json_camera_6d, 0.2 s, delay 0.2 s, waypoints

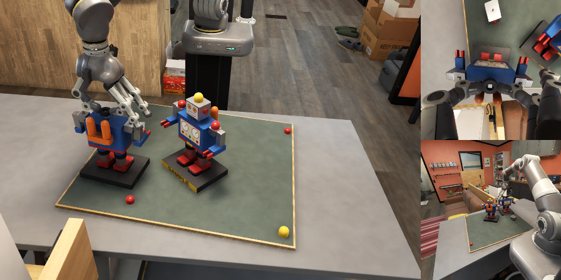R -283 -76 937, -5 79 61, 97 18 -15, 25, tips 0 -27 158, 30 107 171, 0 22 160, -30 105 171. Base. Camera 752, 5 -80 -60
{"arm": {"position": [-0.283, -0.076, 0.937], "rotation": [0.233, -0.584, 0.778, 0.971, 0.182, -0.154], "gripper": 0.025, "thumb": [0.000, -0.027, 0.158], "index": [0.030, 0.107, 0.171], "middle": [0.000, 0.022, 0.160], "ring": [-0.030, 0.105, 0.171]}, "base": [0.000, 0.000, 0.000]}

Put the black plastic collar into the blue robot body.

{"arm": {"position": [-0.283, -0.066, 0.944], "rotation": [0.233, -0.583, 0.778, 0.971, 0.182, -0.154], "gripper": 0.011, "thumb": [0.000, -0.025, 0.157], "index": [0.030, 0.106, 0.171], "middle": [0.000, 0.018, 0.159], "ring": [-0.030, 0.105, 0.170]}, "base": [0.000, 0.000, 0.001]}
